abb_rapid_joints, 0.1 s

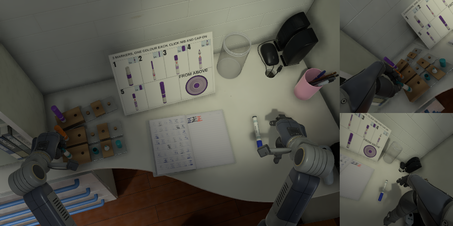R joints -57 34 52 118 -27 -98 -13, 458 -129 206, 0 0 -100, 100 0 0, 96, tips 15 -12 123, 21 106 124, 4 106 125, -13 107 122, -28 104 102. L joints 93 34 -48 91 48 -76 -26, 409 533 130, 9 -2 -100, -98 -18 -9, 2, tips 15 -38 124, 24 -57 126, 7 -54 125, -9 -40 63, -21 -39 56. Torso joints 580. Base. Camera 137 178 1132, 39 1 -92, 7 -100 1
T_ROB_R: MoveAbsJ [-57.0,33.6,52.2,118.4,-26.6,-98.2,-13.0], vmax, fine, tool0;
T_ROB_R: g_MoveTo 96.0;
T_ROB_R: Set_thumb [14.9,-12.0,123.1];
T_ROB_R: Set_index [21.1,105.6,124.2];
T_ROB_R: Set_middle [3.9,106.3,125.3];
T_ROB_R: Set_ring [-12.6,106.7,121.6];
T_ROB_R: Set_little [-28.2,104.3,102.2];
T_ROB_L: MoveAbsJ [92.7,34.3,-48.1,90.6,47.9,-75.6,-26.3], vmax, fine, tool0;
T_ROB_L: g_MoveTo 1.8;
T_ROB_L: Set_thumb [15.1,-38.4,124.1];
T_ROB_L: Set_index [23.6,-56.6,125.6];
T_ROB_L: Set_middle [6.5,-53.8,125.2];
T_ROB_L: Set_ring [-9.5,-40.1,62.8];
T_ROB_L: Set_little [-21.4,-39.4,56.5];
Set_torso [580.3];
Set_base [0.0,0.0,0.0];

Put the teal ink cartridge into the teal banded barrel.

T_ROB_L: MoveAbsJ [92.9,32.8,-48.4,89.5,47.2,-73.9,-28.0], vmax, fine, tool0;
T_ROB_L: g_MoveTo 0.0;
T_ROB_L: Set_thumb [15.2,-39.4,124.1];
T_ROB_L: Set_index [23.6,-55.1,125.3];
T_ROB_L: Set_middle [6.5,-53.3,125.0];
T_ROB_L: Set_ring [-9.6,-40.2,62.7];
T_ROB_L: Set_little [-21.1,-39.4,56.3];
